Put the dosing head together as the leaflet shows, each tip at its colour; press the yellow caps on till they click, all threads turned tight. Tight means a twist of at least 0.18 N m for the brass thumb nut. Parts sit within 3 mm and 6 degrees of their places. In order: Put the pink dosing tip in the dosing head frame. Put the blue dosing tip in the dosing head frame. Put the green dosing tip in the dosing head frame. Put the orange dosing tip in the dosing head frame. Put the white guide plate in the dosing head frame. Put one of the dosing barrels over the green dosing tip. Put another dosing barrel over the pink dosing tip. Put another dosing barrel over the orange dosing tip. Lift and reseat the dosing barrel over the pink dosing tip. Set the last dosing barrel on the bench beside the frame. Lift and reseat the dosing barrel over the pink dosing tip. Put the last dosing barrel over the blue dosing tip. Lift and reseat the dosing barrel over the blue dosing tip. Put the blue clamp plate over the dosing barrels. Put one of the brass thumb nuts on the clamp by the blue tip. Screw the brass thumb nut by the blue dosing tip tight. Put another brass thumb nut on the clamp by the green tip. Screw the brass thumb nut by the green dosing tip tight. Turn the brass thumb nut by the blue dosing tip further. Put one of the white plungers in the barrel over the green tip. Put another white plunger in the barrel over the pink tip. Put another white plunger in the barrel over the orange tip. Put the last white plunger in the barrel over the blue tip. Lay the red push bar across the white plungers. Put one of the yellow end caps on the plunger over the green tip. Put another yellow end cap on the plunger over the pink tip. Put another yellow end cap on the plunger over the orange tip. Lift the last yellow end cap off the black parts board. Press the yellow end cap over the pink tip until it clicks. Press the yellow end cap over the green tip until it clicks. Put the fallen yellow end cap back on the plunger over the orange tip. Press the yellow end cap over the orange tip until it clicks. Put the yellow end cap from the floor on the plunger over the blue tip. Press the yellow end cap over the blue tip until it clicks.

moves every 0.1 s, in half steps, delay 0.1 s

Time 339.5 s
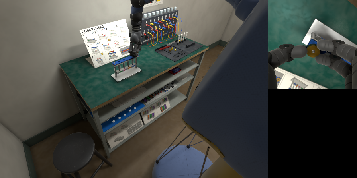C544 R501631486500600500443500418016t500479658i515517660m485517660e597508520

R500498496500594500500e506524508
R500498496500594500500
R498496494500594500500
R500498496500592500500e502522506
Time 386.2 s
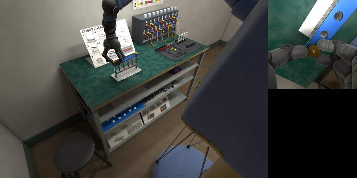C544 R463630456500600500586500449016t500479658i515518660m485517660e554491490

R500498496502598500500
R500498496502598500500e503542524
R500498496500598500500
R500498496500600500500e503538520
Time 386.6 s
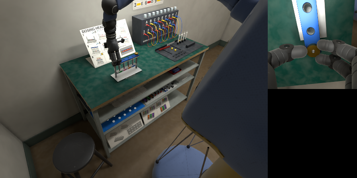C544 R463630456500600500528500404016t500479658i515517660m485517660e556500496

R502498496500598500500
R500498496502598498500
R500498494502596498500e497536512
R500498494502592500500
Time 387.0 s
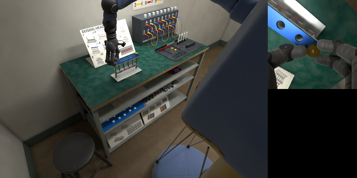C544 R464630456500600500454500411016t500479658i515517660m485517660e556507499

R500498494500594500500m500498500e501534512
R500498494500596500500
R500498494502594500500
R498498494502594500500e496530506
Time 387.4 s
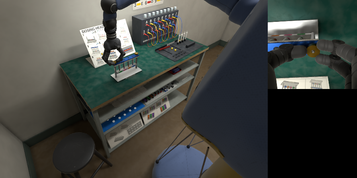C544 R464630456500600500406500465016t500479658i515517660m485517660e557514502

R498498494500592500500
R498498494500592500500
R498498496502564500500
R498498496502524500500
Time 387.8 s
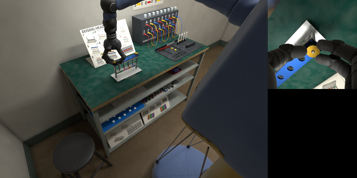C544 R464631456500600499405500532016t500479658i515517660m485517660e557520504

hold
R498498496500500500500
hold
R500498498500500500500
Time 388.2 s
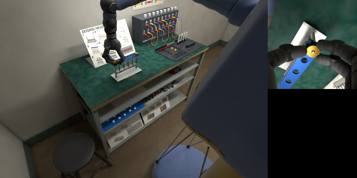C544 R464631456500600500407500538016t500479658i515517660m485517660e557521504

hold
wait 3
R500498498500500500500
hold
hold
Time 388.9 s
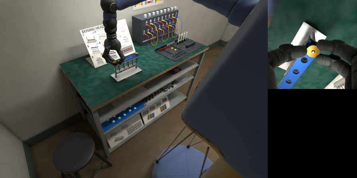C544 R464631456500600500408500538016t500479658i515517660m485517660e558521504

hold
R498498496500498500500t500503499i500498499m500499500e496494496
R498498496500490500500t500501500i500499500e493472488
R498498496500460500500t500499500i500501500m500501500e493458484
R500498496500430500500t500498500i500503500m500503500
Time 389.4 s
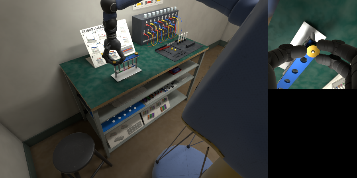C544 R464630456500600500403500525017t500478659i515517660m485517661e557514502

R500498496500414500500t500496500i500504500m500505500
R500498498500408500500i500504500m500504500e495474488
R500498500500406500500m500503500
R500496498500402500500t500500499i500503500m500503500e495470486
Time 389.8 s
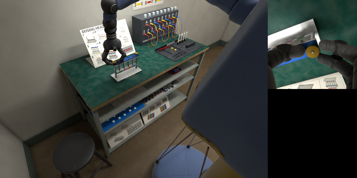C544 R464631456500600500410500457025t500474659i515522660m485522661e557508500

R500496498500404500500t500501500
R500498500500410500500e493472484
R498498500500416500500e495486490
R498496498500414500500
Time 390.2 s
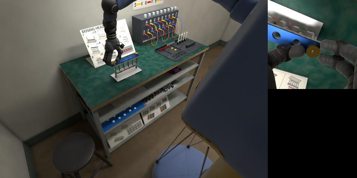C544 R463630456500600500458500409026t500475659i515524660m485524661e556502497

R500498498500406500500
R498498498500402500500
R498496496500402498500e489468477
R498498496500402500500
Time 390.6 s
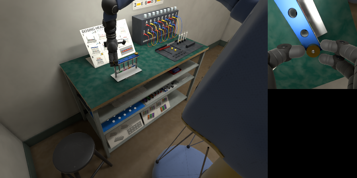C544 R463631456501600500531500405026t500475659i515524660m485524661e554496493

R498496496500402500500m500500499e491466475
R500498496498400500500
R500496498498404500500e492466471
R500498496500404500500
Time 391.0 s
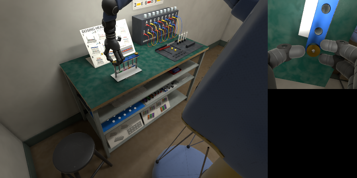C544 R463631456501600499587499451026t500475659i515524660m485524660e553487487

R500496496500400500500
R500498496500400500500e488468467
R500498496500400500500
R500496496500398500500
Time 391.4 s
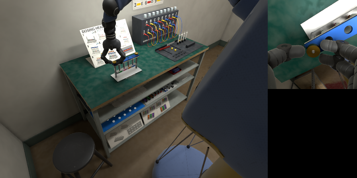C544 R463630456501600500596499526026t500475659i515524660m485524660e550479479

R500498496498398500500e488468461
R500496496498396500500
R502496496500398500500
R502498496500398500500
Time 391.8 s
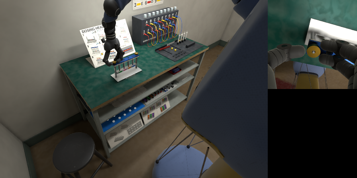C544 R463630455501600500549499587026t500475659i515524660m485524660e548471470

R502498498498396500500e484474455
R502498498498398500500
R502496498498396500500
R502496498500414500500
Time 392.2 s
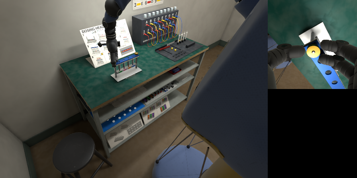C544 R464631455501600500471500596026t500475659i515524660m485524660e545465459

R500496500500456500500
R500498498
hold
hold
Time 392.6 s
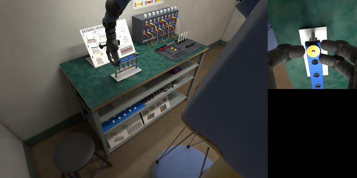C544 R464630455501600500453500588026t500475659i515524660m485524660e544463456

Rt500505500i500495500m500495500
R498498496e501512516
R498498496500502500500i500495500e505516526
R500498498500510500500t500498500i500495500m500495500e504518528
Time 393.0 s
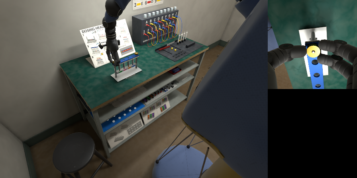C544 R464630455500600500454500589018t500479659i515519660m485520660e545465459

R498498498502544500500i500498500m500501500e511536555
R498500496502580500500t500501498i500499499m500499499e526576608
R500500496500596500500t500504498i500499499m500498499e531598622
R500498498500600500500t500505498i500498498m500495498
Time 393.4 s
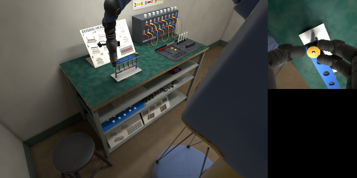C544 R463630455500600500503500600018t500478658i515518660m485520660e551478478

R500498496502598500500
R498498494502598500500t500505499i500497499
R498498496502600500500
R498498498502598498500i500496499
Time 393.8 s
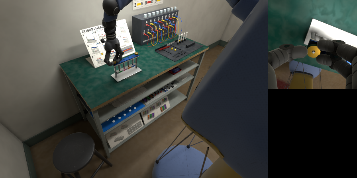C544 R463630455500600500572500569016t500480658i515518660m485519660e553487487

R500498498500596498500
R500498498502598500500i500496498
R500498498502598500500e501540522
R500498498502598500500
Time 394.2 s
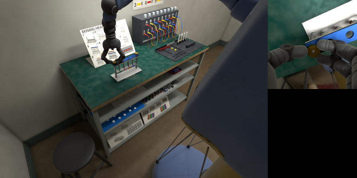C544 R463630456501600500600499502016t500480658i515518660m485519660e554496493

R500498496502594500500
R500498496502588500500e501534516
R500498496500586500500e498518506
R500498496500590500500
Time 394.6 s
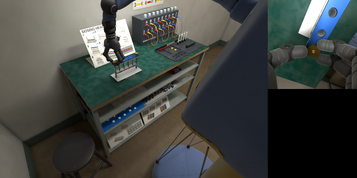C544 R463630456500600500577499436016t500480658i515518660m485519660e555502497

R500498496502594500500e499526510
R500498496502598500500
R500498496500598500500
R500498496500596500500
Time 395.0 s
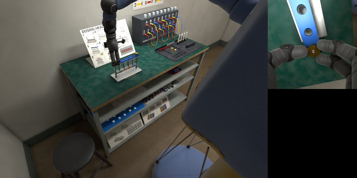C544 R463630456500600499515499401016t500479659i515517660m485518659e557509500

R500498496502594500500e499532510
R500500494502596500500
R500498494500594500500
R498498494500594500500e500530508
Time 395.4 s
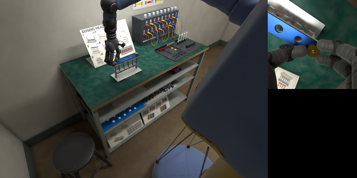C544 R464630456500600500445500417016t500479659i515517660m485518659e557516503

R498498496500594500500
R498498494502594500500
R500498494502594500500e498530506
R498498494500594500500
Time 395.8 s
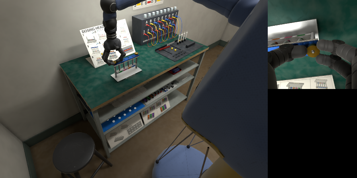C544 R464630456500600500403500474016t500479659i515517660m485518659e557521504

R498498496500592500500e498496498
R498498496500588500500e496484494
R498498494502562500500t500505497i500497499m500499500
R498498496500528500500
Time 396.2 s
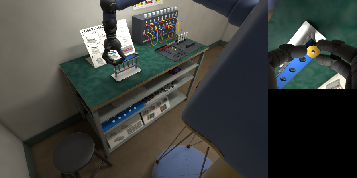C544 R464631456500600500406500534016t500479658i515517660m485518659e557521504

hold
hold
R500498498500500500500
hold
hold
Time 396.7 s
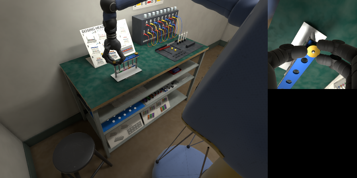C544 R464631456500600499407500538016t500479658i515517660m485518660e558521505

hold
R500498498500500500500
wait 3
R498498496502498500500t500504498i500497499e496492496
R498498496502490500500t500502499i500499500m500499500e495474490
R498498496500460500500t500499500i500501500m500501500e495458486
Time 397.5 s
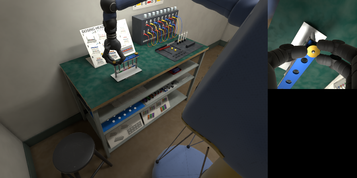C544 R464631456500600500407500536016t500479658i515517660m485518660e557518504

R498498496500430500500t500498500i500502500m500502500
R498498498500414500500t500497500i500503500m500503500e497474490
R500498500498408498500t500497500i500504500m500504500
R500496500500406500500e497472488
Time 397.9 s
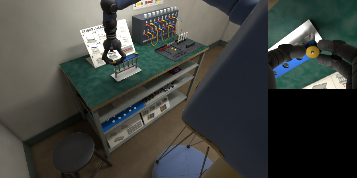C544 R464631456500600500401500483022t500476658i515520660m485520660e557511501

R500498498500404500500t500499500i500503500
R502498498500404500500e495470486
R498496498498402500500
R498496498498404500500i500501500
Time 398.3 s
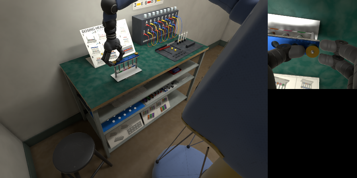C544 R464631456500600500439500420026t500474658i515523660m485523660e556503498

R498498498500412500500m500501500e494492492
R500498498500416500500
R500498498500414500500e493476484
R498496498500406500500
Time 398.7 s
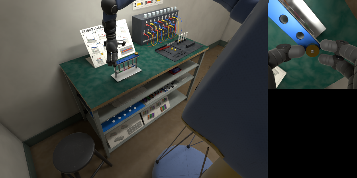C544 R463631456501600499503499400027t500474658i515523660m485524660e555499495

R498496496500402500500
R498496496500404500500e491468475
R500498496500402500500
R500498498500402500500e490466471
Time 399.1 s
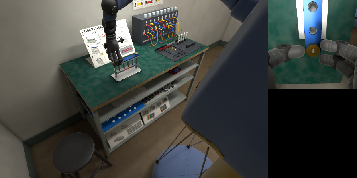C544 R463631456501600500570500429027t500474658i515524660m485524660e553491489

R500498496498400500500
R498496496498402500500e490466469
R500498496500402500500
R500496494500400500500
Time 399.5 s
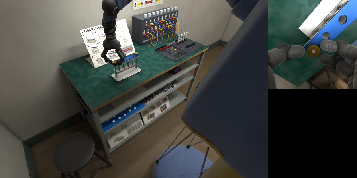C544 R463630456501600500600499497027t500474658i515524660m485524660e551482482

R500496496498396500500e490468465
R502496498498396500500
R502498496500398500500
R500498496500398500500e486470459
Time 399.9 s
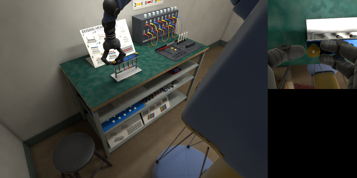C544 R463630455501600500572499569027t500474658i515524660m485524660e549474473

R500496496498398500500
R502496498498396500500e486472455
R502498498498398500500
R502498498500398500500
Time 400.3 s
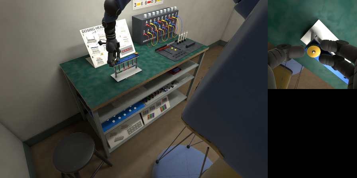C544 R463630455501600500502500600027t500474658i515524660m485524660e546467463

R502498498500414500500
R500496496500454500500
hold
hold
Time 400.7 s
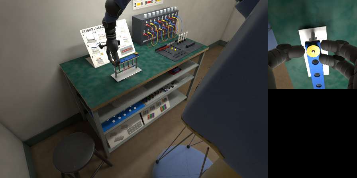C544 R464630455501600501453500588027t500474658i515524660m485524660e545464457

Rt500503500i500497500m500498500
R500498498500502500500t500505500i500495500m500495500e501512518
R500498498500504500500t500505500i500495500
R500498498500510500500t500504500i500495500m500495500
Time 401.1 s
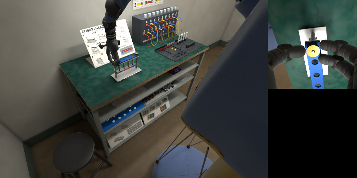C544 R464630455500600500454500589020t500478658i515520660m485521660e545465459

R498498498500544500500t500498500i500495500m500495500
R498498498500580502500i500500499m500495500
R498498498502596500500t500501499i500499499m500499499
R500498496502602500500t500504498i500499499m500499498e506536542
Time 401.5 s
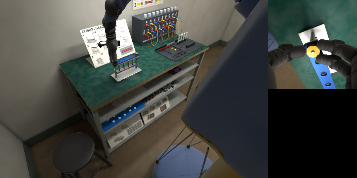C544 R463630456500600500495500600018t500476659i515517660m485517661e548469467

R498498494502604500500t500506498i500497499m500499498
R498498496502604500500m500497498
R498498496500602500500i500496498m500496498e508540542
R498500496500604500500i500495498m500495498
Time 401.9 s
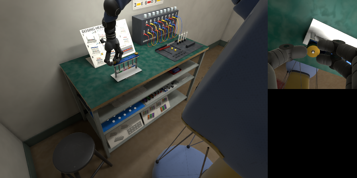C544 R463630456500600500568500574017t500479658i515518660m485519660e550477477

R500500498502604500500t500504499
R498498498502602500500e504542534
R498500496502602500500
R498500496502600500500
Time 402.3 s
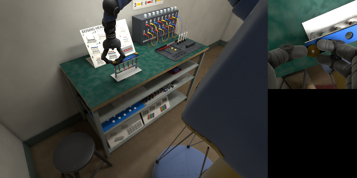C544 R463630456500600500600500503016t500479658i515518660m485519660e552485485

R498500496500598500500e502542528
R498500496500598500500
R498500496502598500500
R498500496502598500500e503542524
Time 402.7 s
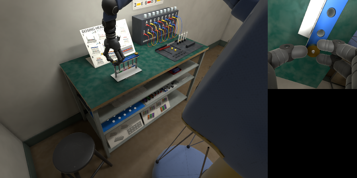C544 R463630456501600500575499434016t500479658i515517660m485519660e554494492

R498500496502600500500
R498500496502598500500e503538520
R498500496502600502500
R498500496502600500500
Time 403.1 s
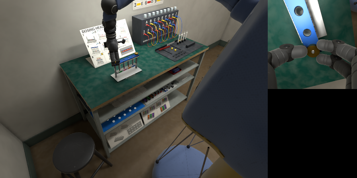C544 R464630456501600500509500400016t500479658i515517660m485519660e556502497

R496500498500598500500e501538516
R494498496500596500500
R494496496502596500500i500501500m500493498
R494498498502594500500e499534512
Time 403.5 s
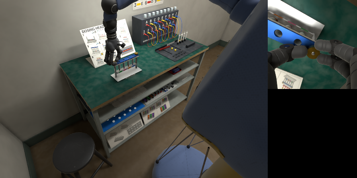C544 R464630456501600499439500421015t500479658i515513658m485520660e556510500

R494498500502588500500
R496498500500566500500
R496498500500544502500
R496500502502534500500e500510502
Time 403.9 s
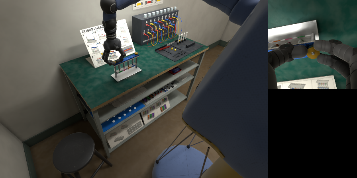C544 R464630455500600499406500467014t500479659i515512658m485520661e557515502

R500498498500492500500
Rt500504498i500504503m500493496
hold
hold
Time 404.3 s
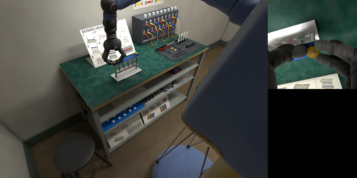C544 R464630455500600499406500467014t500479658i515514658m485519661e557514502

Ri500500501
Rt500502499i500499500m500495498
Rt500501500m500499500e496492496
R500498496500490500500t500499500i500501499m500501500e495476490
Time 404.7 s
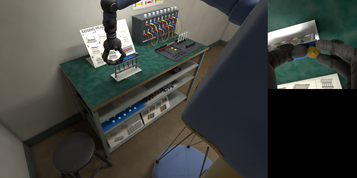C544 R464630456500600499406500467016t500479658i515515660m485520661e557513502

R500498498500458500500t500498500i500502500m500502500e495462484
R500498498500428500500t500497500i500504500m500503500
R500498500500414500500t500496500i500505500m500504500e495470486
R498498500500408500500
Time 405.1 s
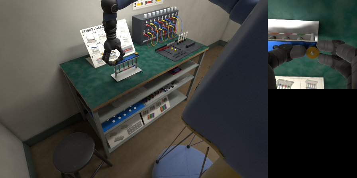C544 R464630456501600500431500427022t500476659i515519660m485523661e556505498

R496496498500410500500i500504500
R498498498500412500500t500500499i500503500m500500499e498490494
R498498500498414500500t500501500
R500498500498410500500
